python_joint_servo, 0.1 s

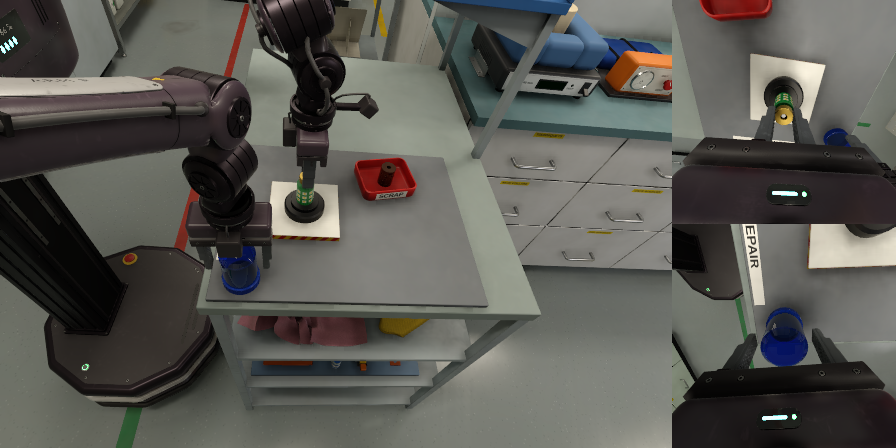R joints 113 42 -127 115 -64 7 -116, 428 -190 921, -1 0 -100, 100 9 -1, 80. L joints 106 -1 -115 70 -71 24 167, 530 -30 967, 0 0 -100, 8 -100 0, 24. Torso joints 747. Base. Camera 530 -503 1436, 9 61 -79, 99 0 11
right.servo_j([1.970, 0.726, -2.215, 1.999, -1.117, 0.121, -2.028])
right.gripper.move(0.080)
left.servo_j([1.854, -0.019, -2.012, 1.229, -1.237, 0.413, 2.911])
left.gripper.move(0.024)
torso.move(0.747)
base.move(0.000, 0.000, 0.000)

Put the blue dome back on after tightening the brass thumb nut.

right.servo_j([1.925, 0.726, -2.207, 1.984, -1.106, 0.086, -2.039])
left.servo_j([1.844, -0.019, -2.015, 1.230, -1.230, 0.402, 2.914])
left.gripper.move(0.013)
